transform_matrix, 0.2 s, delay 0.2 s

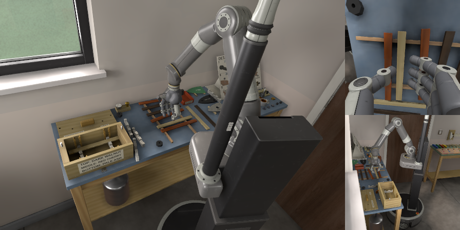R 447 212 73, -5 -2 -100, 92 40 -5, 27, tips 0 -26 176, 30 24 178, 0 24 178, -30 24 178. Base. Camera -500 416 866, 75 -17 -63, -13 -99 11
matrix: -0.396 0.917 -0.048 0.447 0.918 0.396 -0.021 0.212 0.000 -0.052 -0.999 0.073; gripper: 0.027; thumb: 0.000 -0.026 0.176; index: 0.030 0.024 0.178; middle: 0.000 0.024 0.178; ring: -0.030 0.024 0.178
base: 0.000 0.000 0.000

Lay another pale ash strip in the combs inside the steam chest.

matrix: -0.395 0.917 -0.049 0.458 0.919 0.395 -0.020 0.184 0.001 -0.053 -0.999 0.043; gripper: 0.030; thumb: 0.000 -0.028 0.176; index: 0.030 0.026 0.178; middle: 0.000 0.026 0.178; ring: -0.030 0.026 0.178
